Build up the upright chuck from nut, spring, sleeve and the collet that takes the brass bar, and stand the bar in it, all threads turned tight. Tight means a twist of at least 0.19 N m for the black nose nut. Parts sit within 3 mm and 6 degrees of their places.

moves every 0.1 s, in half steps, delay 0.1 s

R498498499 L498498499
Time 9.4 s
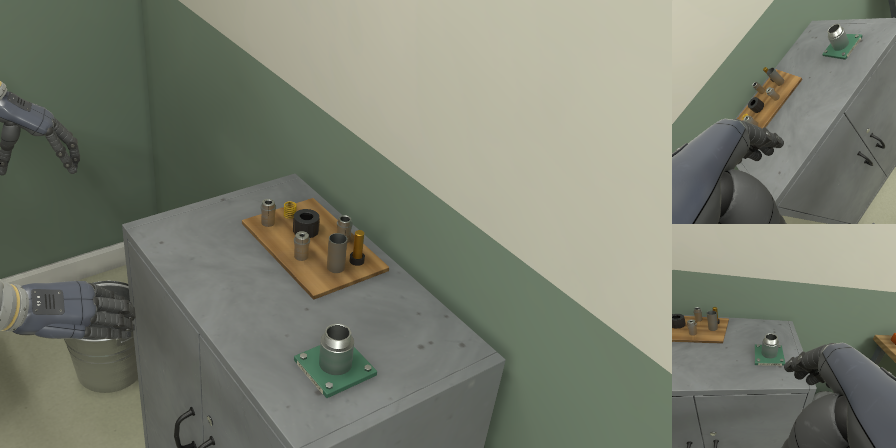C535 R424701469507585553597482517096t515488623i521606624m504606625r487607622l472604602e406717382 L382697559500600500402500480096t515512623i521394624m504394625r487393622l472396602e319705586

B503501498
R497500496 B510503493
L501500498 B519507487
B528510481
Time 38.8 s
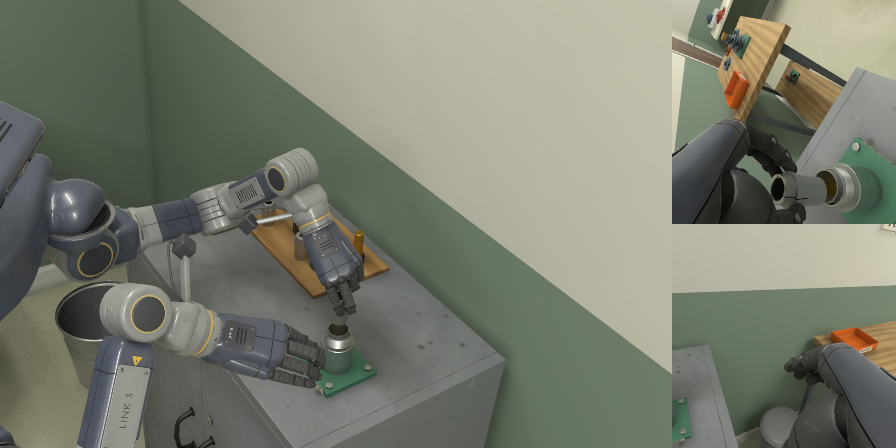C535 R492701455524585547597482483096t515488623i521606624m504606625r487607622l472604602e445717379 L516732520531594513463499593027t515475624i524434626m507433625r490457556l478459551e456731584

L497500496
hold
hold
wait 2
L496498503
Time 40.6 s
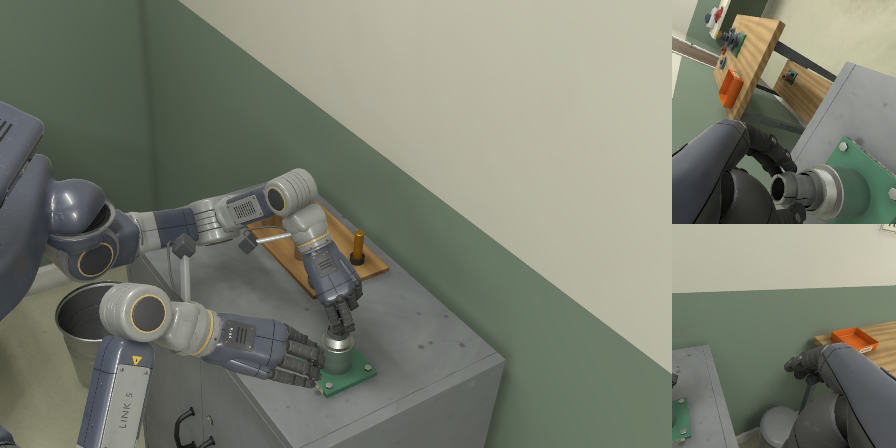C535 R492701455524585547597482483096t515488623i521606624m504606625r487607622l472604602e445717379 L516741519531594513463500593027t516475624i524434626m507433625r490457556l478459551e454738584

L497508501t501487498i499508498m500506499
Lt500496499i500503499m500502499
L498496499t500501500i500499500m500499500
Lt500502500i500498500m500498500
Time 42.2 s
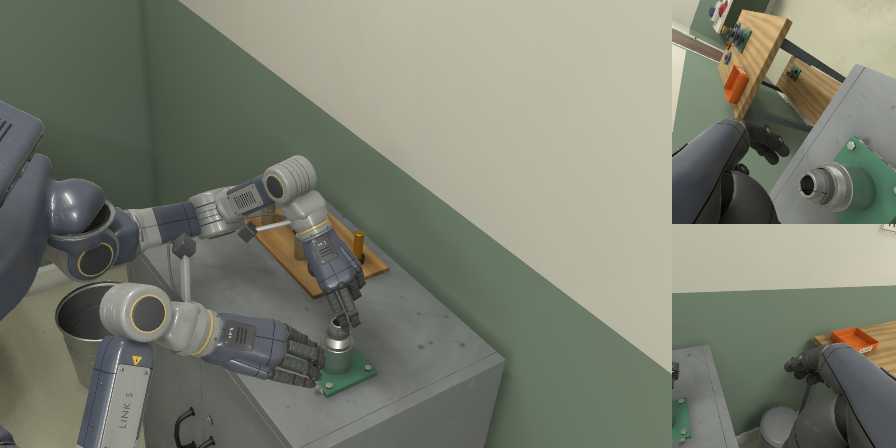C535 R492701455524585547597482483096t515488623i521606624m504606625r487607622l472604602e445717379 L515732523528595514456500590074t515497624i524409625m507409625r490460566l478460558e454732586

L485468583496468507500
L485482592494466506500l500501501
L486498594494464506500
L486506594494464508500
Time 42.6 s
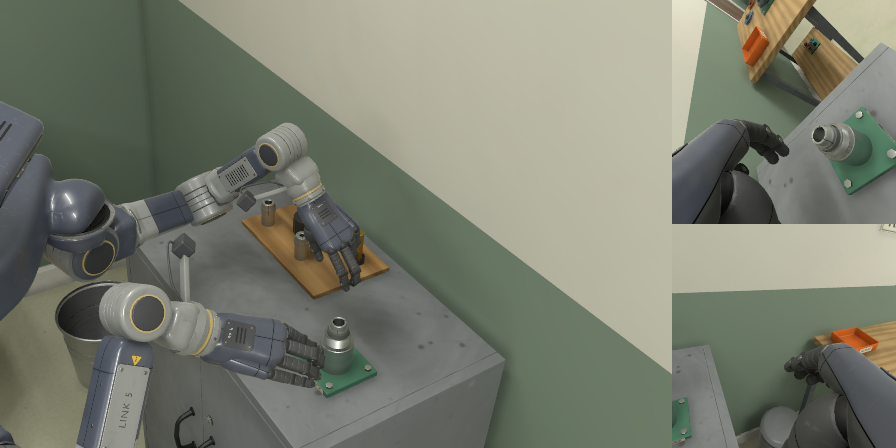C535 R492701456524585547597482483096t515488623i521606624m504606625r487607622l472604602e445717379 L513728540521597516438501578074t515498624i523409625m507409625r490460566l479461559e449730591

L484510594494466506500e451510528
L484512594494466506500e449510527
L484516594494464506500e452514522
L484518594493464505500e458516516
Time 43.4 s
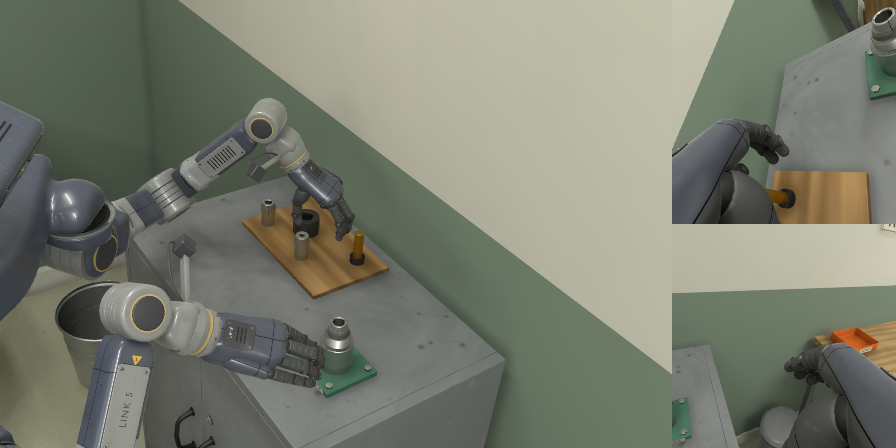C535 R492701456524585547597482483096t515488623i521606624m504606625r487607622l472604602e445717379 L506735584504599511405500532074t515498624i523409625m507409625r490460566l478461560e426737601

L484520594492466502500
L484522594493466501500e468508505
L483526591493464501500e468508505
L484528589493464501500e474510502
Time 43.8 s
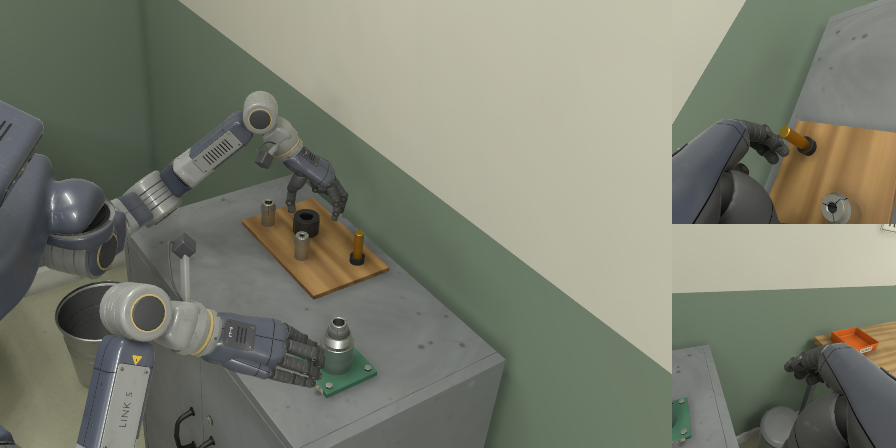C535 R492701456524585547597482483096t515488623i521606624m504606625r487607622l472604602e445717379 L503741605500600505400500506074t515498624i523409625m507409625r490460566l478461560e419740602

L485530583493470501500e479512500
L486532572494476499500
L489530546498484499500
L493524521500492500500
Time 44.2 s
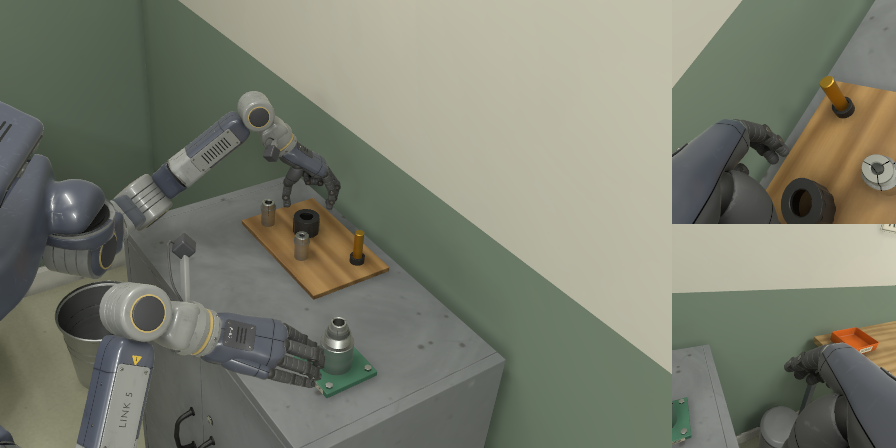C535 R492701456524585547597482483096t515488623i521606624m504606625r487607622l472604602e445717379 L500748620500600500401500488074t515498624i523409625m507409625r490460566l478461560e415743602

L497514505
hold
hold
hold
hold
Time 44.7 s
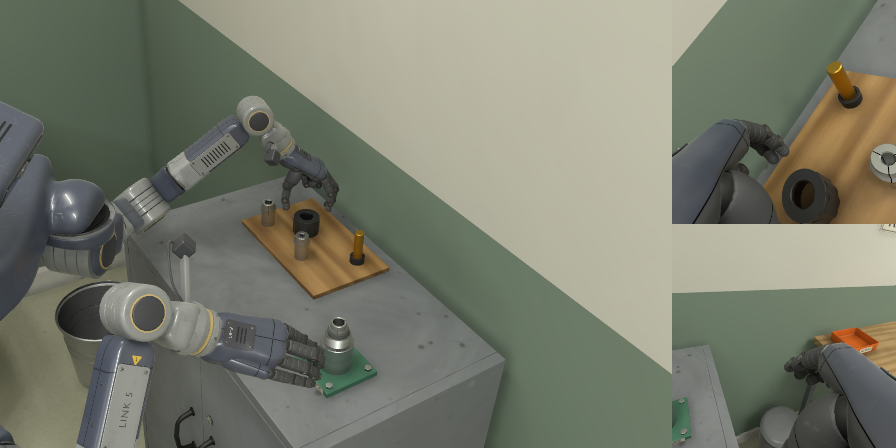C535 R492701456524585547597482483096t515488623i521606624m504606625r487607622l472604602e445717379 L500750621500600500401500487074t515498624i523409625m507409625r490460566l478461560e415744601

hold
L497498496
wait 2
L499508497
L499522497
L498532499
L498536499t500495500i500505500m500504500
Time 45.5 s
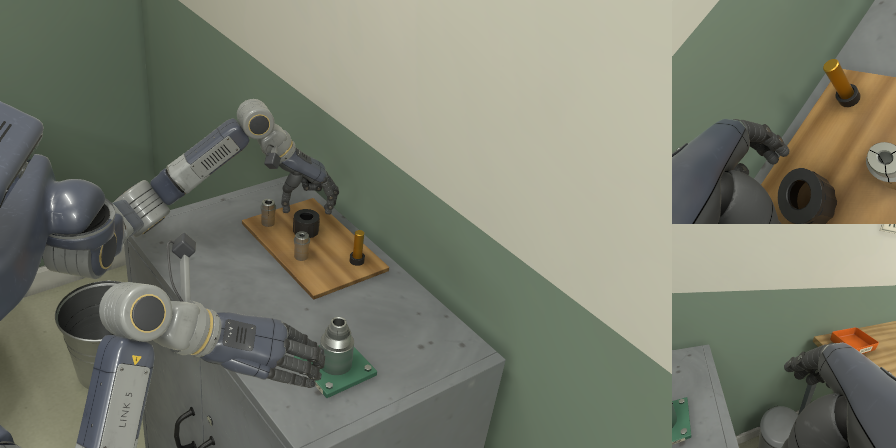C535 R492701456524585547597482483096t515488623i521606624m504606625r487607622l472604602e445717379 L500753620500600500401500487074t515498624i523409625m507409625r490460566l478461560e414746601

L496530498t500487500i500513500m500512500
L496520498i500513500
L498508499501500498500t500488500i500512500m500512500
Lt500498500i500501500m500500499
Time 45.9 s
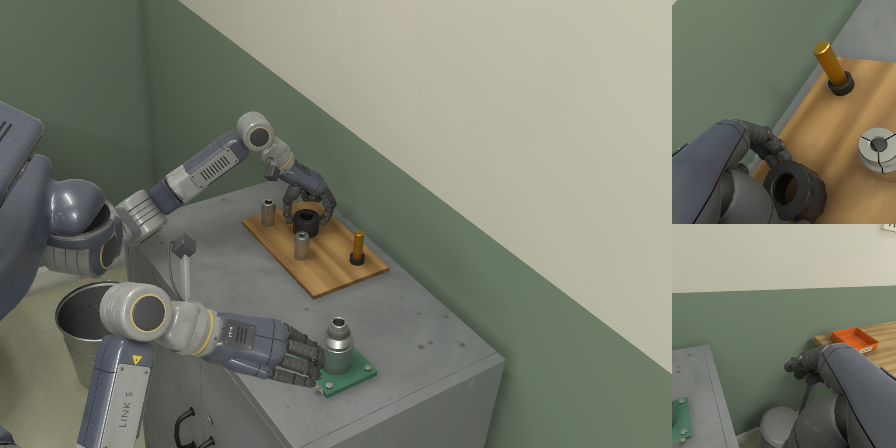C535 R492701456524585547597482483096t515488623i521606624m504606625r487607622l472604602e445717379 L500759621500600500401500487055t515488624i523419625m507418626r490460566l478461560e413750599

Lt501490499i500503500m499502499r500500498l501499498
Lt502481497i499506499m499506498r500500497
Lt502479497i499509499m499509498l501499497
Lt501478497i499513499m500512498r500500497
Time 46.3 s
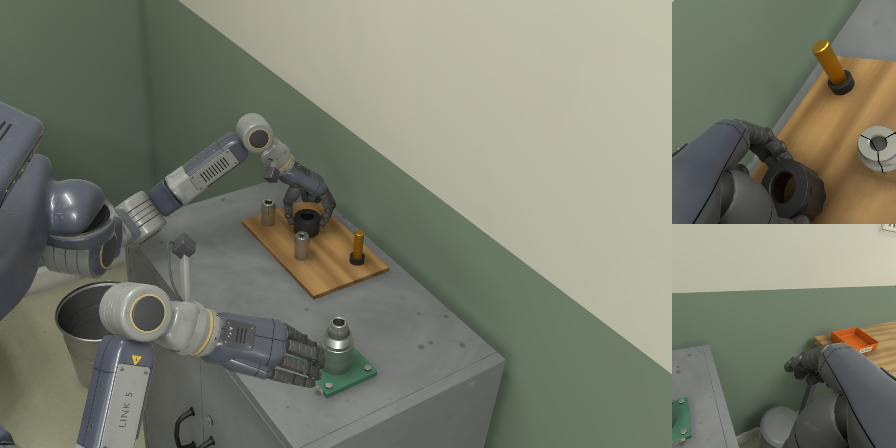C535 R492701456524585547597482483096t515488623i521606624m504606625r487607622l472604602e445717379 L500760621500600500401500487051t515486624i524420625m506419625r490460564l479461558e413750599

Lr500500497l500500498
Li499513498l500500498
L496496498t501478496r500500497l500500498
L496488498
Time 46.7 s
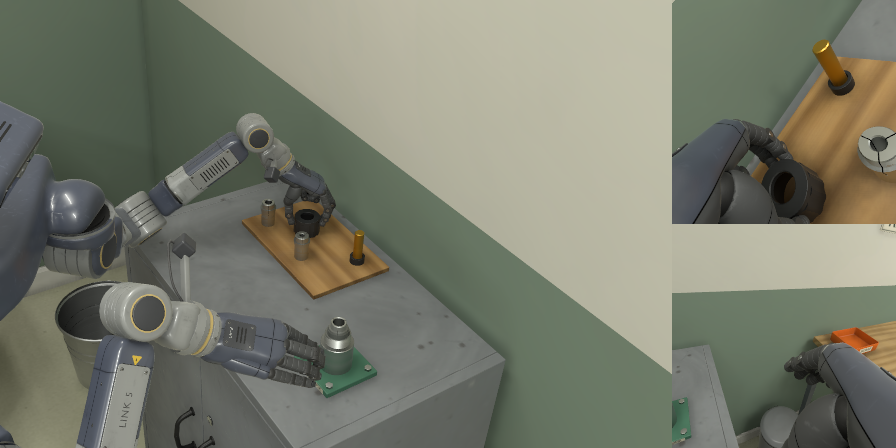C535 R492701456524585547597482483096t515488623i521606624m504606625r487607622l472604602e445717379 L500760621500600500401500487050t515486624i524421626m506420625r490460561l479460555e413750599

L497472496r500499497l500499498
L498444490500496500500e509464514
L500422479500492500500e513452518
L505412457500488500500r500499498l500499498e522454514
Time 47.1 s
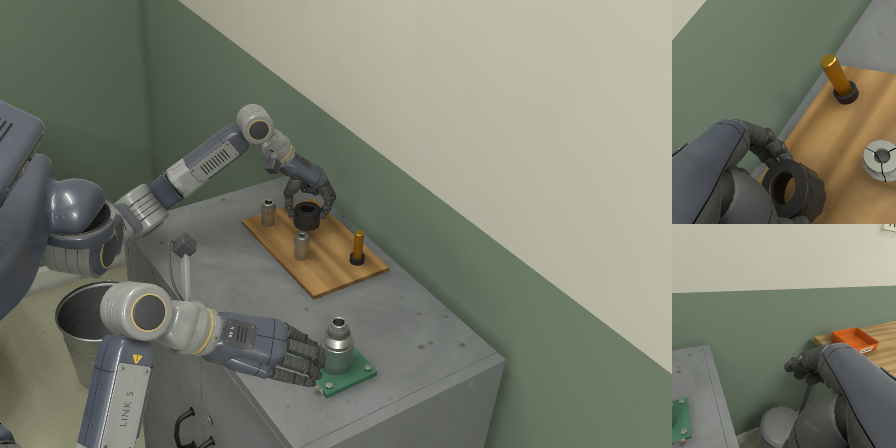C535 R492701456524585547597482483096t515488623i521606624m504606625r487607622l472604602e445717379 L500752620500600500401500485050t515486624i524421625m506420625r490459558l478459553e414747600

L508416434500486500500e529458509
L512430414500484500500e534464504
L513448403500482500500r500499499e538472500
L514462397500484500500e543476496
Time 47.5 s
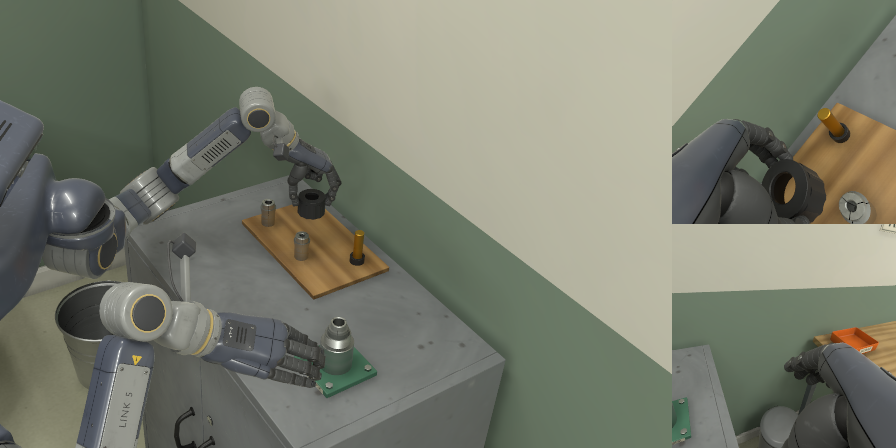C535 R492701456524585547597482483096t515488623i521606624m504606625r487607622l472604602e445717379 L503736604500600500404500474050t515486624i524421625m506420625r490458557l478458551e419738603

L515472395500484500500e547474493
L514480392500484500500e547464493
L514486392500482500500e538442497
L515490390500482500500e532422499
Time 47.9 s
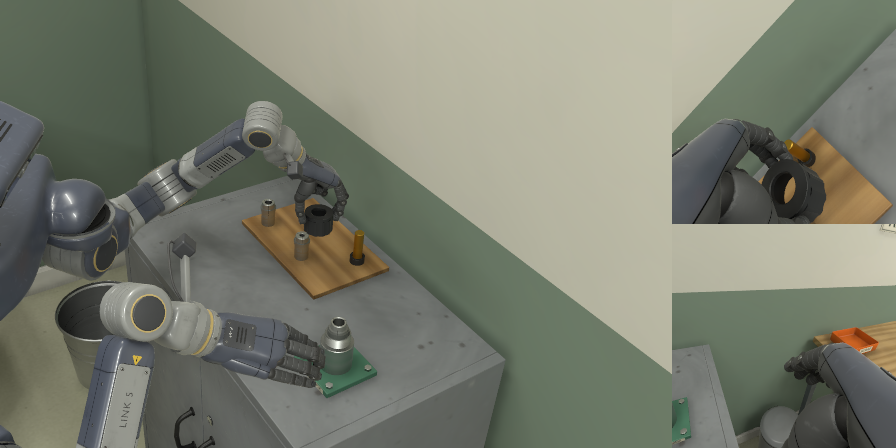C535 R492701456524585547597482483096t515488623i521606624m504606625r487607622l472604602e445717379 L506732582500600500407500462050t515486624i524421625m506420625r490458556l478458551e428732601

L515494390498484499500e539410491
L515494390498484499500e542402481
L514494392498482499500e555408466
L514496392500482500500e580452448
